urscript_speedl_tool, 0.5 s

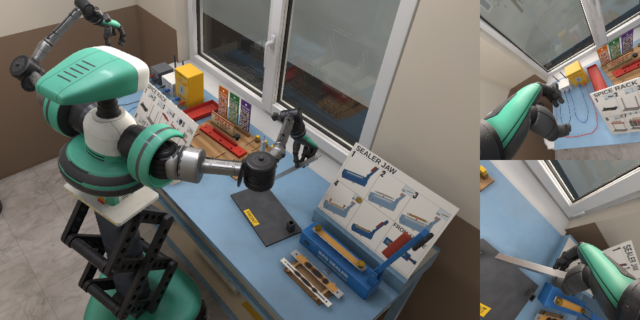R 279 1081 1203, -8 91 -42, 81 30 50, 11, tips 16 32 124, 24 57 126, 7 59 125, -10 42 56, -22 42 51. L -498 853 1677, -1 100 0, -59 -1 -81, 44, tips 15 -17 125, 24 -76 125, 6 -76 125, -10 -40 66, -21 -39 59. Base. Camera 1317, 3 66 75, 100 -4 0

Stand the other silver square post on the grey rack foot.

speedl(in_tool([-0.217, -0.076, 0.089, 0.07, -0.41, 0.11]), a=5) # right
rq_move(255) # right
set_thumb([0.000, 0.000, 0.000]) # right
set_index([0.000, 0.000, 0.000]) # right
set_middle([-0.001, 0.003, 0.003]) # right
set_ring([0.000, 0.000, 0.000]) # right
set_little([0.000, 0.000, 0.000]) # right
speedl(in_tool([0.000, 0.000, 0.000, 0.00, 0.00, 0.00]), a=5) # left
rq_move(139) # left
set_thumb([0.000, 0.000, 0.000]) # left
set_index([0.000, 0.000, 0.000]) # left
set_middle([0.000, 0.000, 0.000]) # left
set_ring([0.000, 0.000, 0.000]) # left
set_little([0.000, 0.000, 0.000]) # left
set_base([0.000, 0.000, 0.000])
